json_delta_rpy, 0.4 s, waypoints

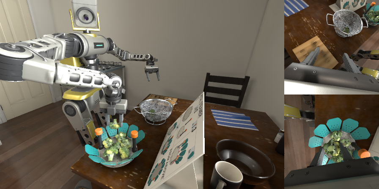R 315 -295 131, -5 7 -100, 99 14 -4, 49. L 420 277 203, 31 -57 -76, -87 -49 0, 76. Base. Camera 548 -780 484, -19 91 -37, 98 21 1

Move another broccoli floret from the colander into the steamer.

{"right": {"position": {"x": 1.9, "y": -11.4, "z": -58.1}, "rotation": {"roll": -0.1, "pitch": -0.2, "yaw": 0.0}, "grip": 0.39}, "left": {"position": {"x": 0.0, "y": 0.1, "z": 0.0}}}
